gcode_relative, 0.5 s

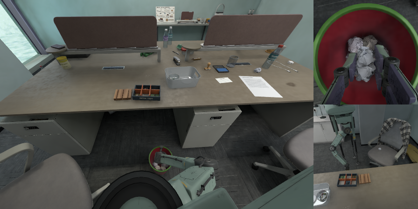R 562 -193 297, 32 -19 -93, -50 -87 0, 26. Base. Camera 231 -29 1336, 65 -25 -72, -36 -93 0

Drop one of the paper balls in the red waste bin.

G91 G1 X0.1 Y-2.7 Z-86.6 A0.0 B0.1 C-0.3 S25.3
